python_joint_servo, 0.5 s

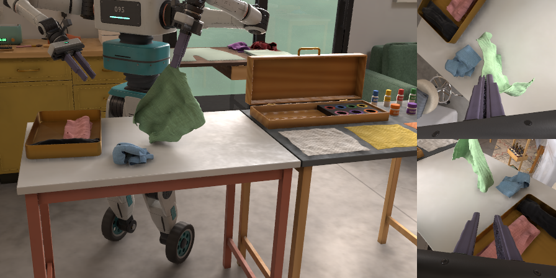R joints 102 42 -113 120 -71 22 -18, 396 38 204, 7 78 -62, 99 -14 -6, 28. L joints 96 97 -71 121 105 -92 -64, 360 396 286, 28 -19 -94, -96 -2 -28, 2. Torso joints 387. Base. Camera 1747 1252 618, -83 -43 -35, -47 88 3
right.servo_j([1.784, 0.741, -1.979, 2.098, -1.243, 0.384, -0.314])
right.gripper.move(0.028)
left.servo_j([1.679, 1.694, -1.244, 2.117, 1.837, -1.604, -1.110])
left.gripper.move(0.002)
torso.move(0.387)
base.move(0.000, 0.000, 0.000)

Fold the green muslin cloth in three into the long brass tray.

right.servo_j([1.434, 0.721, -1.706, 1.983, -1.035, 0.416, -0.776])
left.servo_j([1.764, 1.465, -1.103, 2.027, 1.954, -1.799, -0.897])
left.gripper.move(0.000)
